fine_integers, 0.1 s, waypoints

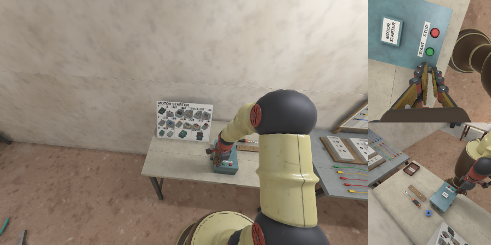R 456 -50 122, 0 0 -100, -99 -13 0, 8. Base. Camera 55 186 972, 66 -4 -75, -6 -100 0
45634,-4958,12217,23551,-20764,-21,759,0,0,0

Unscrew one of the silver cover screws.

45148,-5329,12283,30472,-7484,-30,0,36,61,2
